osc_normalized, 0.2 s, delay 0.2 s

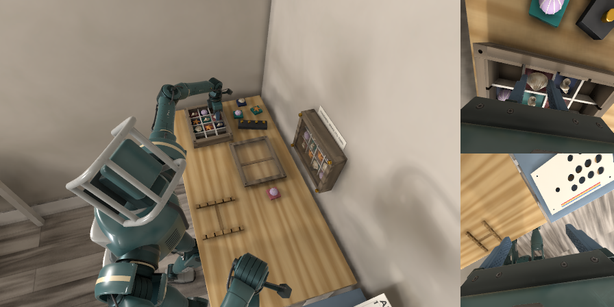R 358 -213 321, 0 0 -100, 0 -100 0, 110. L 200 758 44, 1 0 -100, 31 -95 0, 39. Base. Camera 318 -407 1180, -2 62 -78, 100 4 0

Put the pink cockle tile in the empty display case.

[0.000, 0.000, 0.000, 0.000, 0.000, 0.000, -1.00, 0.000, 0.000, 0.000, 0.000, 0.000, 0.000, 0.01, 0.000, 0.000, 0.000]
